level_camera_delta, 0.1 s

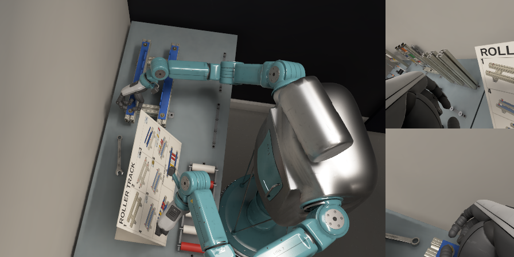R -191 1491 761, -8 84 -54, -99 0 14, 8, tips 17 31 106, 18 64 108, 6 43 74. L -21 1316 274, 0 100 0, 60 0 80, 9, tips 18 -30 106, 18 -64 108, 6 -44 74. Base. Camera 2365, 4 91 42, 100 -4 0

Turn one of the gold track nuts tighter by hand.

R500507500500500500501t500500500i500500500m500500500 L500500500500500500501t500500500i500500500m500500500 B500500500
